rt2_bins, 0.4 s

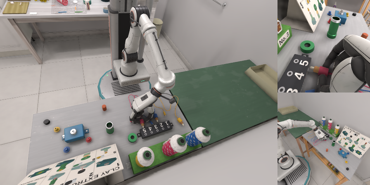R 637 -111 -2, 41 -6 -91, -14 -99 0, 6, tips 24 47 154, 25 85 156, 9 62 96, -14 57 86, -30 58 77. Base. Camera 860 -307 698, -50 30 -81, 34 93 13

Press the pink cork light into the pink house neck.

0 133 129 166 107 142 150 255 128 125 130 128 130 130 128 128 125 127 129 125 128 129 126 128 128 128
